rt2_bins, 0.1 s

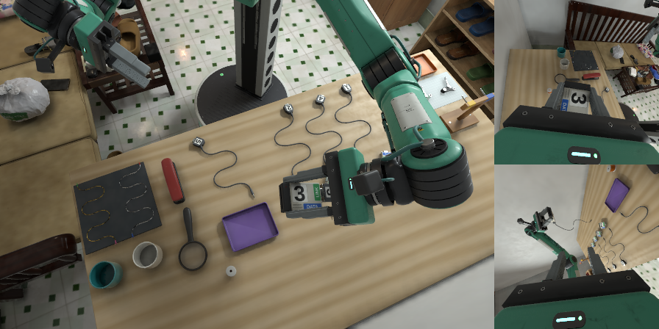R 624 163 421, -8 91 -40, 1 -40 -92, 44. L 677 540 407, 41 -68 -61, -81 -57 9, 49. Camera 835 539 869, -33 -20 -92, -54 84 1

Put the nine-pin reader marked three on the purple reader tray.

0 128 128 128 128 128 128 153 133 146 127 132 128 132 165
